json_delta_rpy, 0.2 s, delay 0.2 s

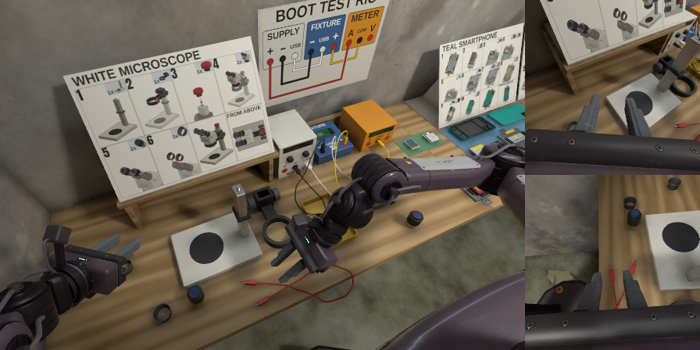R 347 78 140, -2 68 -74, 100 3 0, 29. L 488 363 229, 66 -47 -59, -58 -82 0, 35. Base. Camera 129 204 762, 60 -24 -77, -38 -92 -1

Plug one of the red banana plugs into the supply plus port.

{"right": {"position": {"x": -0.2, "y": 1.4, "z": -17.4}, "rotation": {"roll": -0.3, "pitch": -0.3, "yaw": 0.2}}, "left": {"position": {"x": 0.1, "y": 0.4, "z": -0.2}}}
